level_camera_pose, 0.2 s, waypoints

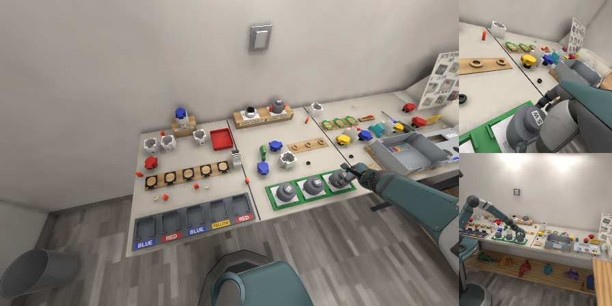R 471 580 284, -14 98 17, 78 0 63, 41, tips 13 9 125, 15 85 126, 6 45 63. Base. Head 76 55. Camera 633, 0 82 57, 100 0 0
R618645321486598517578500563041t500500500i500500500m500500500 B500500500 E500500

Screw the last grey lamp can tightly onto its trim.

R618645321483595527585500552049t500493500i500507500m500500501 E497499
